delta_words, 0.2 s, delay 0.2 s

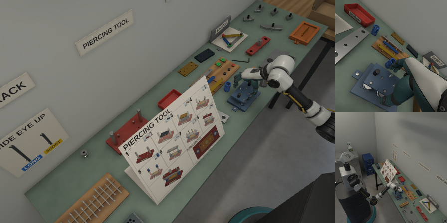R 349 858 733, 1 100 -1, -75 1 66, 79, tips 15 0 124, 23 94 126, 6 94 125, -10 40 66, -21 39 59. Base. Camera 917, -2 82 58, 100 2 0

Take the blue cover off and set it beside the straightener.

R down 12 tipaway 0 close 22t500512500i500488500m500488500r500500500l500500500 B500500500
